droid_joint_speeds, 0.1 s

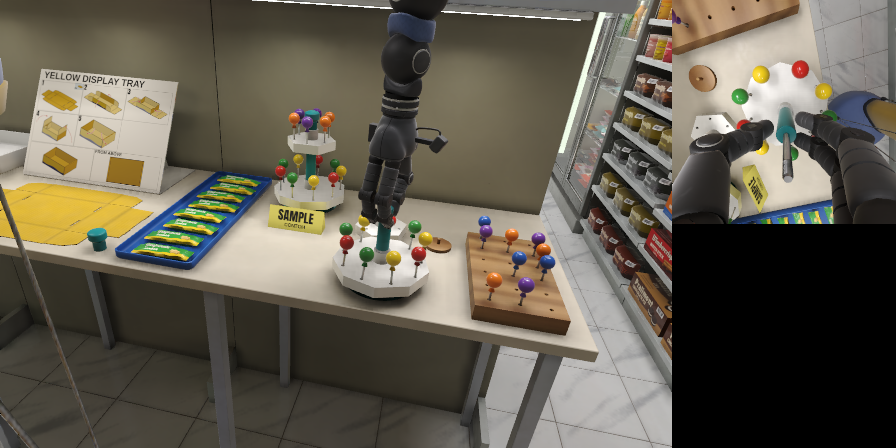R joints -17 118 -47 125 -22 -6 -25, 307 -679 117, 0 0 -100, -73 68 0, 26, tips 0 -25 176, 15 24 178, -15 24 178. Torso joints 882. Base. Camera -384 -432 464, 87 -19 -46, -19 -98 5

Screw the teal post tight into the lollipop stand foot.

[-0.23, 0.11, 0.07, 0.02, 0.20, -0.04, -1.81, 0.83, 0.000, 0.000, 0.000, 0.000, 0.000, 0.000, 0.000, 0.000, 0.000, -0.005, 0.000, 0.000, 0.00]
